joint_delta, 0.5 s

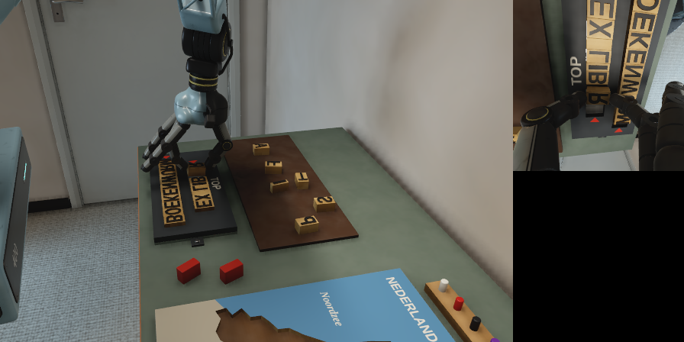R joints -15 41 28 116 -22 34 -116, 487 360 51, -13 2 -99, -98 13 14, 36, tips 0 -32 176, 30 112 168, 0 28 178, -30 107 170. Torso joints 495. Camera 285 -516 536, 32 81 -50, 93 -37 1

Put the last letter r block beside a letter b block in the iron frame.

R493511487495511494486485t500503499i500503499m500495498r500500500
